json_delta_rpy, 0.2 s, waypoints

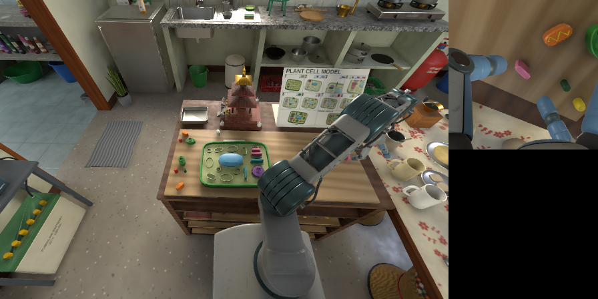R 500 -428 80, 0 0 -100, 95 -32 0, 60, tips 0 -39 157, 124 0 138, 0 40 158, -124 0 138. Base. Camera 14 163 742, 60 0 -80, 0 -100 0

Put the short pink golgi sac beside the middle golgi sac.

{"arm": {"position": {"x": -1.0, "y": 0.0, "z": -9.1}, "rotation": {"roll": 0.0, "pitch": 0.0, "yaw": -0.1}, "grip": 0.32, "thumb": {"thumb_x": 0.0, "thumb_y": 4.0, "thumb_z": 1.0}, "index": {"index_x": -0.1, "index_y": 0.0, "index_z": 0.1}, "middle": {"middle_x": 0.0, "middle_y": -6.0, "middle_z": 0.0}, "ring": {"ring_x": -0.3, "ring_y": 0.0, "ring_z": -0.3}}}
